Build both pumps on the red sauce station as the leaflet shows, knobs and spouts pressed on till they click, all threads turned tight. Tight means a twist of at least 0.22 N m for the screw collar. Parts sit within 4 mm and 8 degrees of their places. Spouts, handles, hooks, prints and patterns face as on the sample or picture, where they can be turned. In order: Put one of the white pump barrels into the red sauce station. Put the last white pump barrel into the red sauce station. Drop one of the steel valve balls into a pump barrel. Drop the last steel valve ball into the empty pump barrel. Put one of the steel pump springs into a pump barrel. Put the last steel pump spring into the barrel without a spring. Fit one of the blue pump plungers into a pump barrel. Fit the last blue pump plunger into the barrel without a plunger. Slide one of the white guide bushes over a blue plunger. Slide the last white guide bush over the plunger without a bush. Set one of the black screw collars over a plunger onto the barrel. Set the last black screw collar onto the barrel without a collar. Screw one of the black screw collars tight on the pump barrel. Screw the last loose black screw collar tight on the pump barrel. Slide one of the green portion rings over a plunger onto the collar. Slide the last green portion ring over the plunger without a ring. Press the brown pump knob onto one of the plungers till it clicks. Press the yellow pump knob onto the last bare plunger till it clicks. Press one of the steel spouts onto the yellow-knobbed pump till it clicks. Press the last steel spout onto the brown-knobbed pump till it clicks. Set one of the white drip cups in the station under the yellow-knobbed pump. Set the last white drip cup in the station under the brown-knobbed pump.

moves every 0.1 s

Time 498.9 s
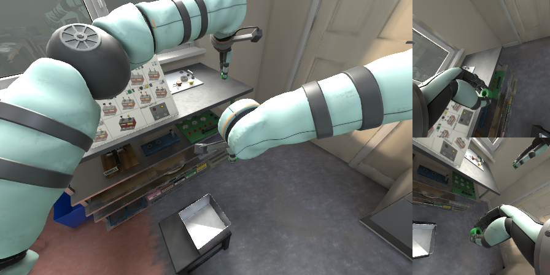C543 R512583318500600500513500599014t513524604i520549605m506552606e574507271 L511552379500600500500500400014t512474605i520447606m505448605e459516302 E513531

hold
hold
hold
hold
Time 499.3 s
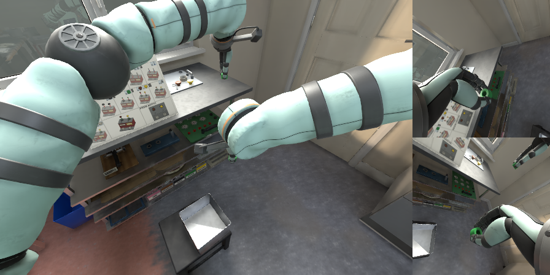C543 R512583317500600500513500599014t513524604i520549605m506552606e573507271 L511552379500600500500500400014t512474605i520447606m505448605e458515301 E513531

hold
hold
hold
hold
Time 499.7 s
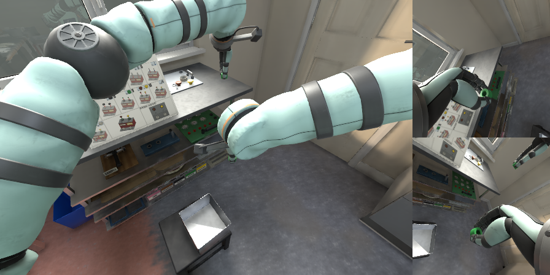C543 R512583317500600500513500599014t513524604i520549605m506552606e573507271 L511551379500600500500500400014t512474605i520447606m505448605e459515301 E513531

Rt500514496i499495498m499492496 B500501501
B500507507
B500517516
B499528527
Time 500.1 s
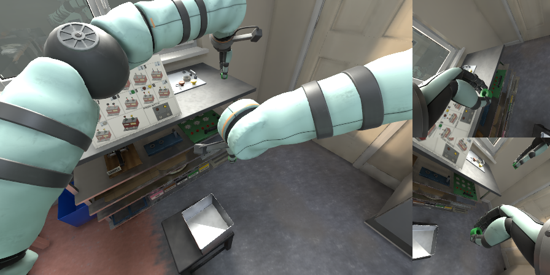C543 R511583317499600500513500599014t513524604i520549605m506551605e570507271 L510551379499600500500500400014t512474605i520447606m505448605e456515302 E513531

L491499500 B498538538
B497547547
B497555554
B496560559
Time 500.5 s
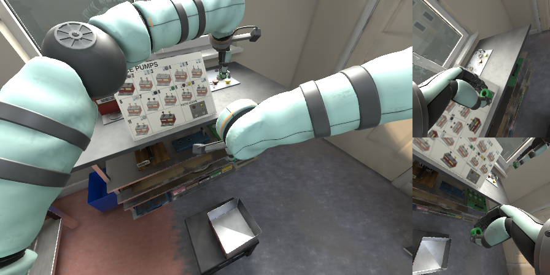C543 R511583317500600500513500599014t513524604i520549605m506551605e566507273 L510552379500600500500500400014t512474605i520447606m505448605e451515301 E513531

B495563562
B495565564
B495564563
B496562561
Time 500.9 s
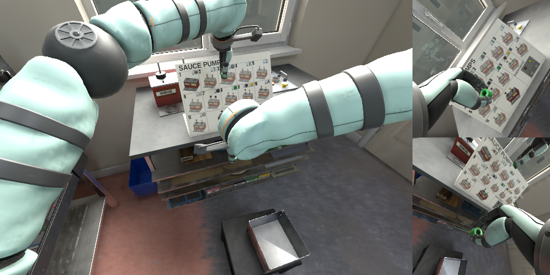C543 R512583317500600500513500599014t513524604i520549605m506551605e568507273 L511551379500600500500500400014t512474605i520447606m505448605e452515300 E513531

B496557557
B497550550
B498542542
B498533533
